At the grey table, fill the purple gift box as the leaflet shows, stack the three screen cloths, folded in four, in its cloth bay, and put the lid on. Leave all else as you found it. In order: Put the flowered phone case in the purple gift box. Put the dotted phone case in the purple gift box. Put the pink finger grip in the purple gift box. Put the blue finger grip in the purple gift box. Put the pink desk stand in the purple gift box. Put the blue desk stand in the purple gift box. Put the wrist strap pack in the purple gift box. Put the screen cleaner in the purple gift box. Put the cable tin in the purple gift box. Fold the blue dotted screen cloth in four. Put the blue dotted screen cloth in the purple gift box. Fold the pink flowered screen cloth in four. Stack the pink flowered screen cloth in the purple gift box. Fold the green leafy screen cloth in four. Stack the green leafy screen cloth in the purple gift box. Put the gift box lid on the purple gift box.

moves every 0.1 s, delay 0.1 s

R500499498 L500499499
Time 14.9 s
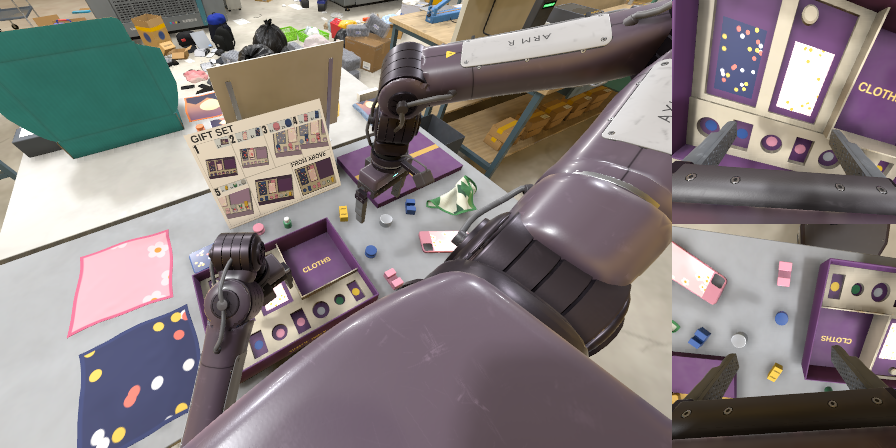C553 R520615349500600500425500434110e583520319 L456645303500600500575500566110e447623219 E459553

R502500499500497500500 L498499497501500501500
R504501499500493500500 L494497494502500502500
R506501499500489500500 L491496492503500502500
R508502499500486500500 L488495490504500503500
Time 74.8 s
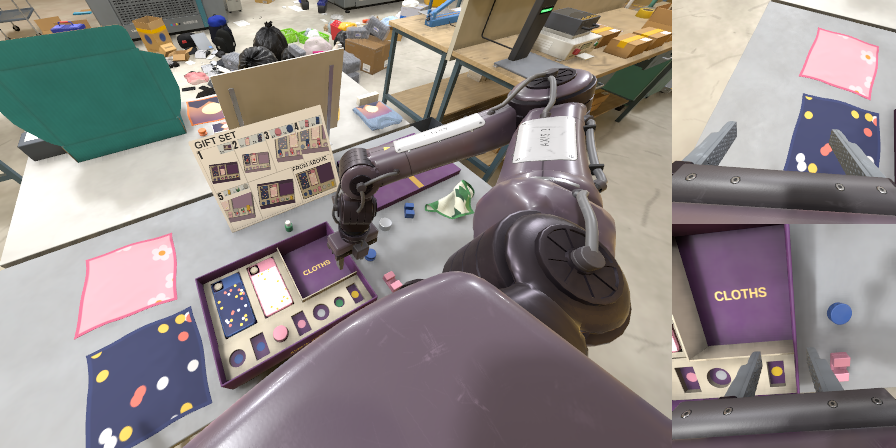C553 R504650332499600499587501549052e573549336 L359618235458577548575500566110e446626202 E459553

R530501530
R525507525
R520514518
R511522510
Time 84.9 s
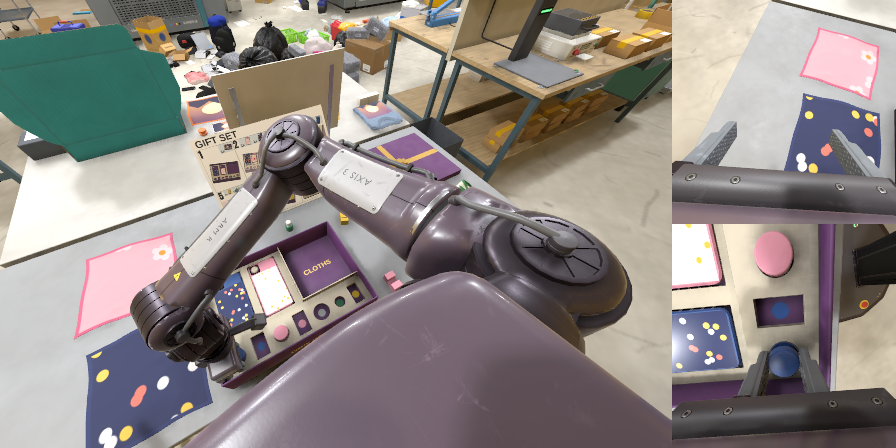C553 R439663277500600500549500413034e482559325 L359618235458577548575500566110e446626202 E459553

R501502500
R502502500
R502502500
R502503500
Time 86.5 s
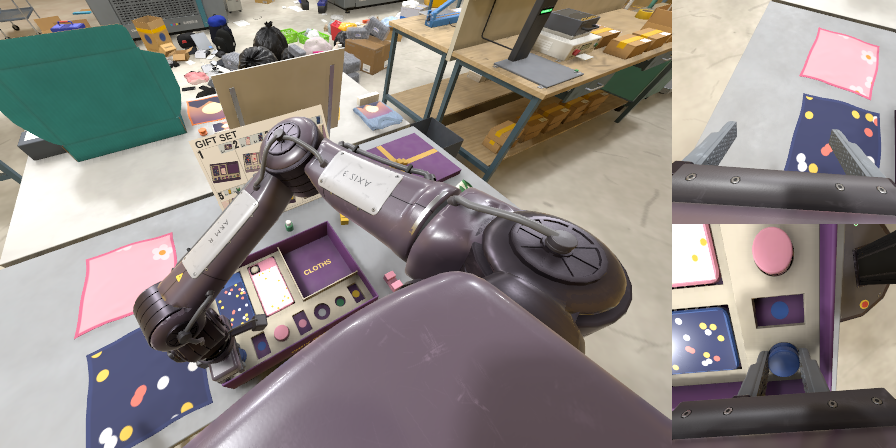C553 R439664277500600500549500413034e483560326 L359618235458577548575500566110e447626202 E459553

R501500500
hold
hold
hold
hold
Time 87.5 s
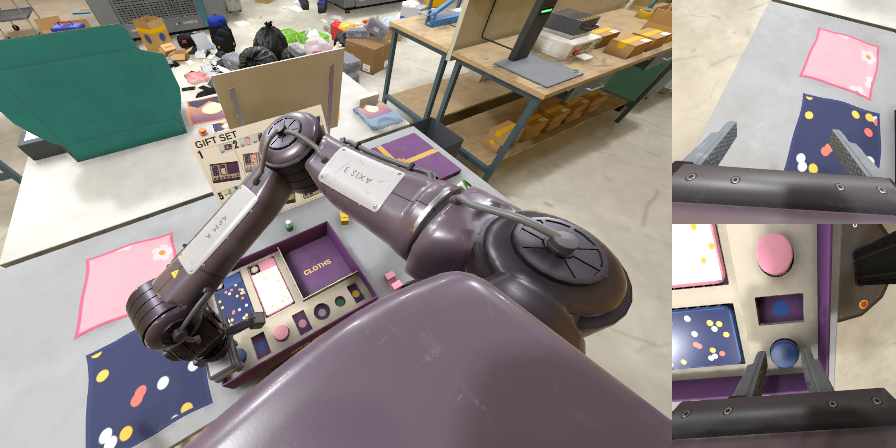C553 R439659277500600500549500413040e483558326 L359618235458577548575500566110e447626202 E459553

R514479509500492500500
R521490514500487500500
R526497517500484500500e520489516
R527499518499484500500e522490515
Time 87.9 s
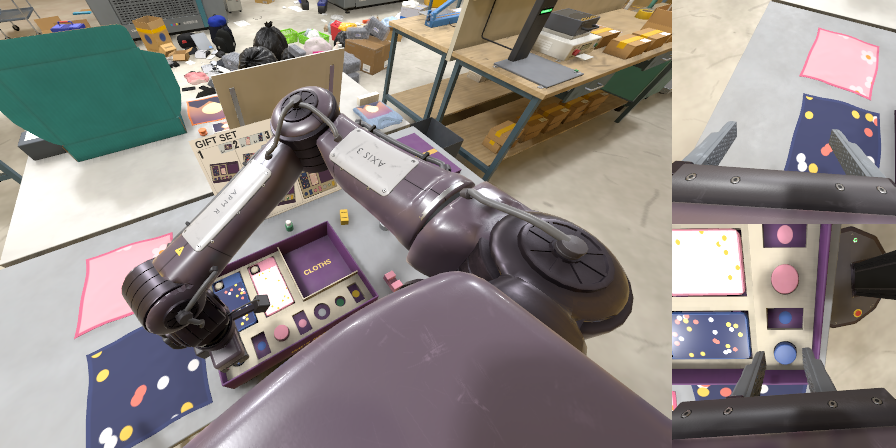C553 R444650281500600500558500419043e488552332 L359618235458577548575500566110e447626202 E459553

R527499518500484500500
R527499517500484500500
R527499518500484500500
R527500518500484500500
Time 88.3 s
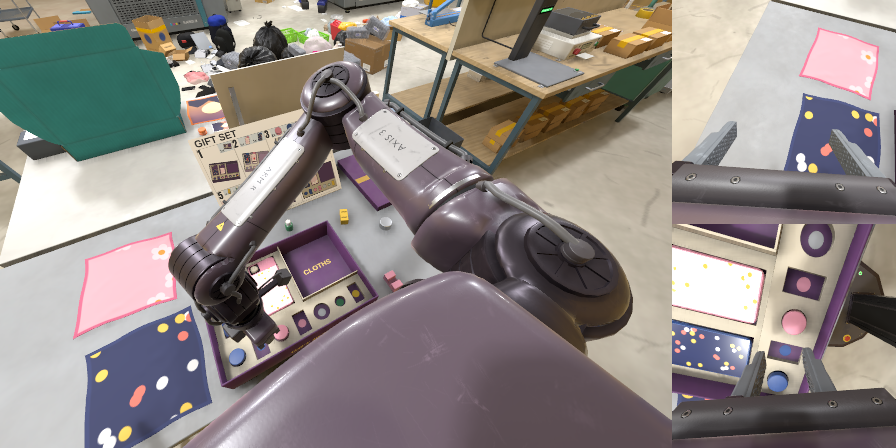C553 R455650289500600500577500436043e499547338 L359618235458577548575500566110e446626202 E459553

R528500518500484500500
R527500518500484500503e528490510
R527500518500484500500
R527500518500484500500
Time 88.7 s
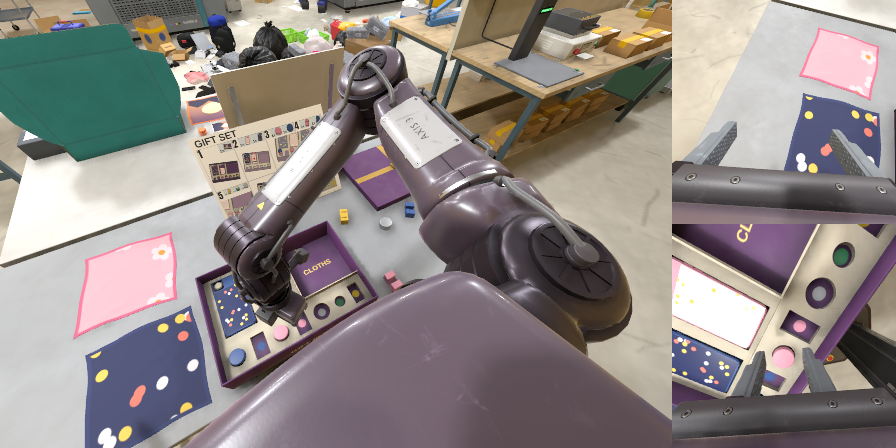C553 R467650297500600500590500457043e511544343 L359618235458577548575500566110e446626202 E459553

R527500517500484500500
R527499517500484500500e535501505
R526499518501484500500e538506504
R526500518501484500500e540508502
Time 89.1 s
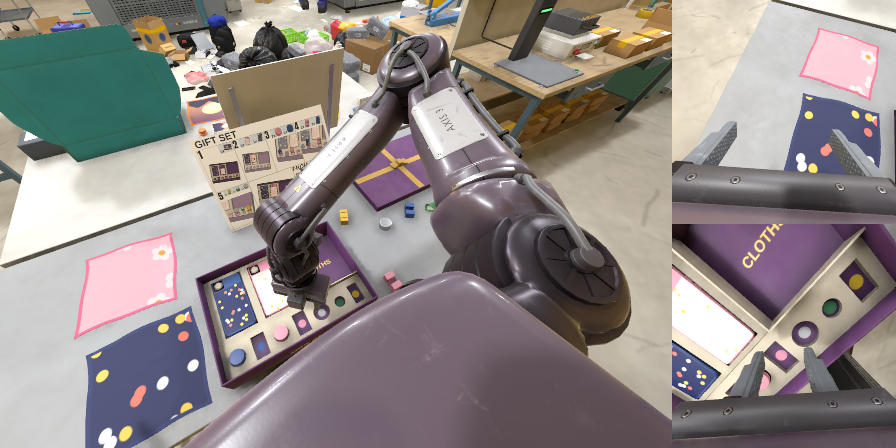C553 R479650305500600499598500480046e527543347 L359618235458577548575500566110e446626202 E459553

R527500517500484500500e544506500
R527499517500484500500e545509497 Le500498502
R527500518500484500500e541508494
R526500517500483500500e542508491 Le498502499
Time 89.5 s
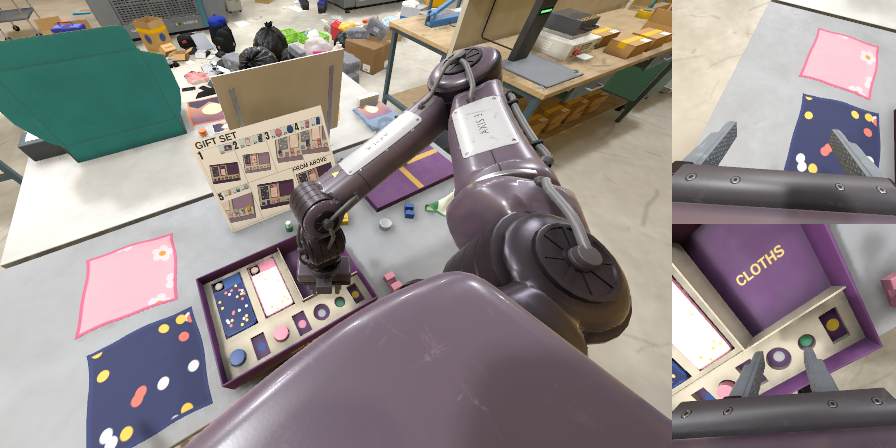C553 R490651313500600500600500505046e546547346 L359618235458577548575500566110e446626202 E459553

R526499518500483500500e542509488
R527499518501484500503e540505485
R526499517501484500500e536503484
R526500516500484500500e535505482
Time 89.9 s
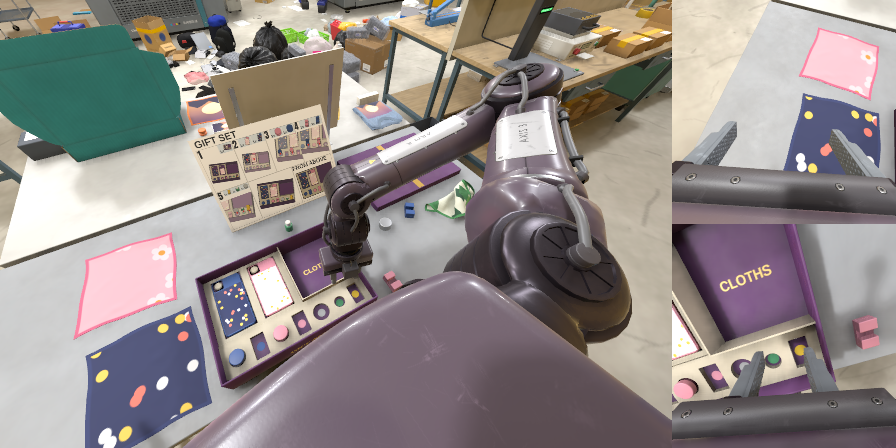C553 R500650320500600499596500526046e566549341 L359618235458577548575500566110e446626202 E459553

R530502513500487500500e537507477
R535502509500491500500
R540503503
R542505499
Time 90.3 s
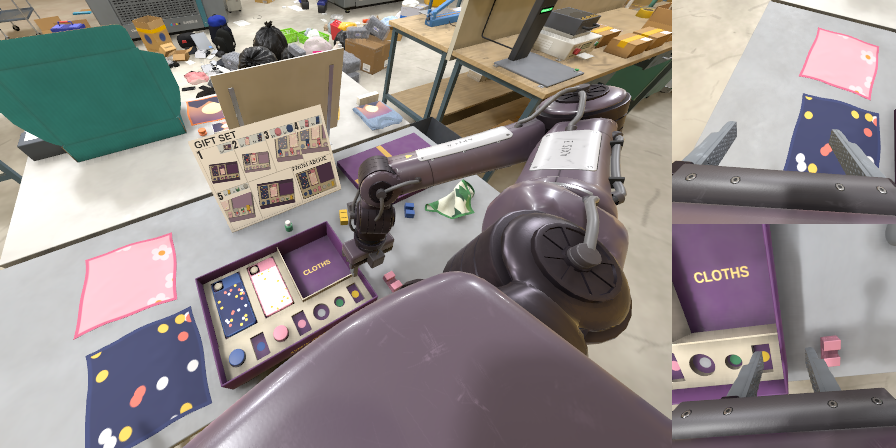C553 R515651327500600499588501547049e583552330 L359618235458577548575500566110e446626202 E459553

R542507498e532502461
R538510498e524498465
R525517499e513499481
R511523499501500500500
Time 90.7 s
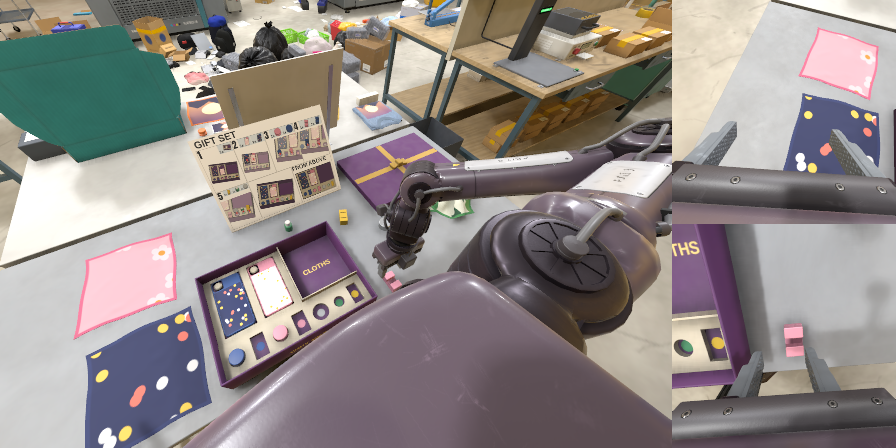C553 R533654327500600499588501548049e598553312 L359618235458577548575500566110e445626202 E459553

R504523499
R501518499
R500509499e492497510
Re496496505
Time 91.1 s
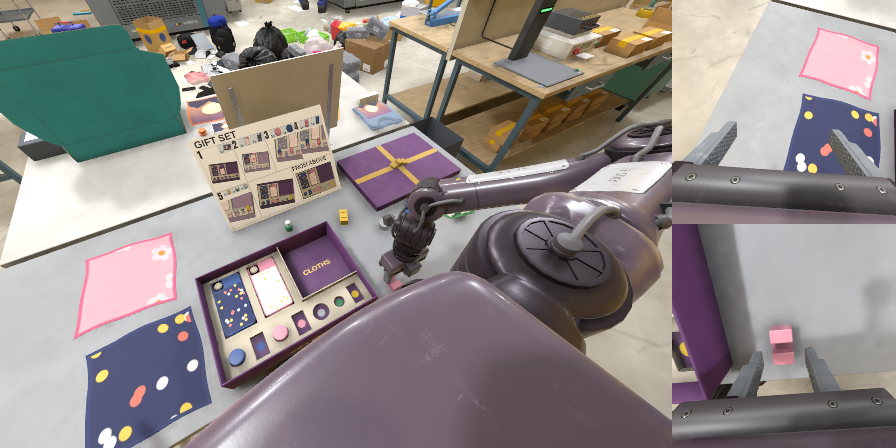C553 R536664327500600500588500548049e597553313 L359618235458577548575500566110e445626202 E459553

R500499498
hold
hold
hold
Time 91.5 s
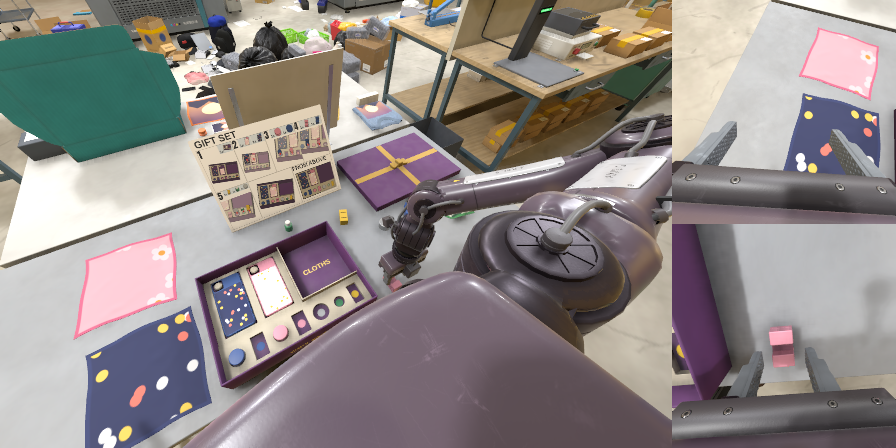C553 R536665327500600500588500548049e596552315 L359618235458577548575500566110e445626202 E459553

R499499498
R498499498
hold
hold
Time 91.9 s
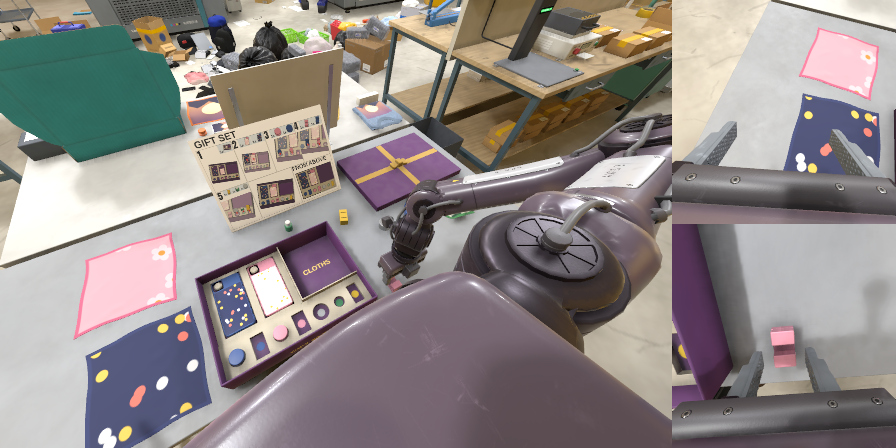C553 R536665327500600500588500548049e596552315 L359618235458577548575500566110e445626202 E459553

hold
R500503499
R500506499500499500497
R500510499
R501512499
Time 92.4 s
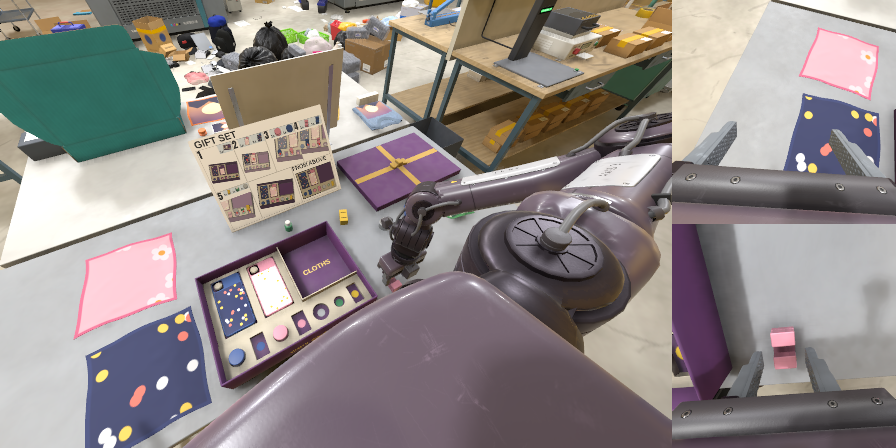C553 R536666327500600500588500548049e595553316 L359618235458577548575500566110e445626202 E459553

R500512499501500500500
R500512499
R500509499500500500497
R500506499
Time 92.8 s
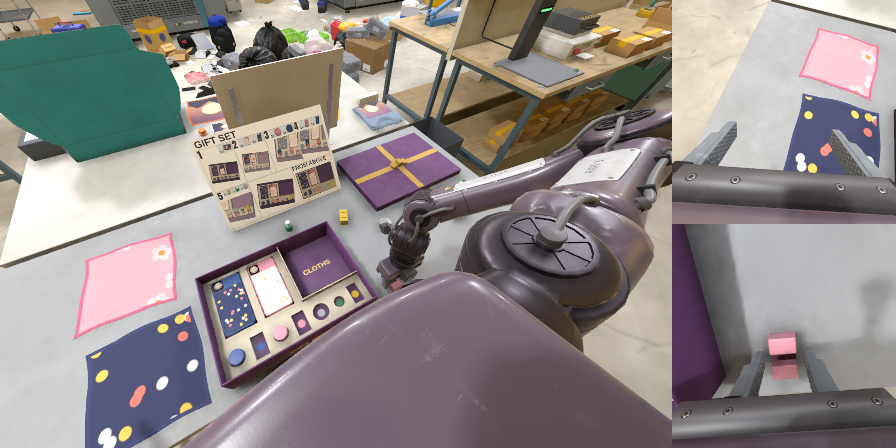C553 R536672327500600500587500549046e592553320 L359618235458577548575500566110e445626202 E459553

R500502499500500500497
hold
R500499499
hold
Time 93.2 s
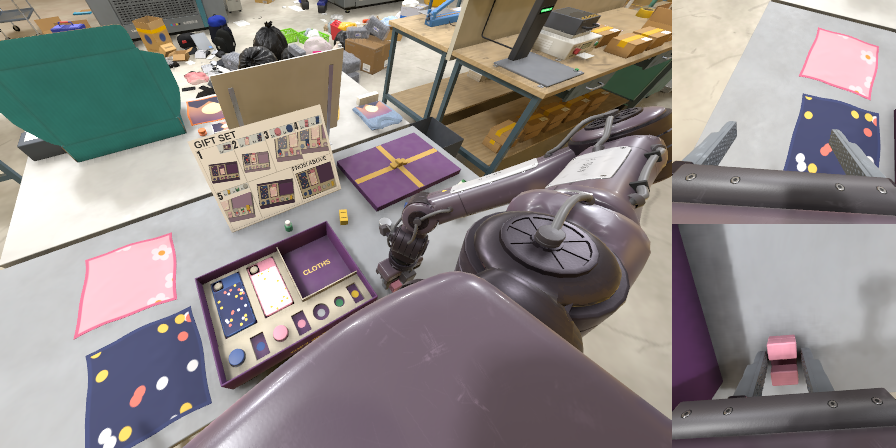C553 R536674327500600500587500549040e591554321 L359618235458577548575500566110e445626202 E459553

R500500499501500500497
hold
R500499498500500500497
hold
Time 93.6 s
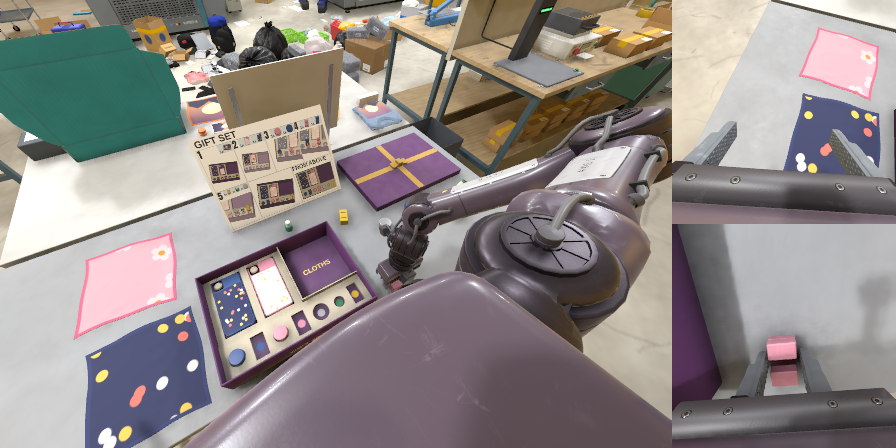C553 R536674327500600500587500549034e591554321 L359618235458577548575500566110e445626202 E459553

R500499499500500500497
hold
R500499499500500500497
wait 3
R500489499
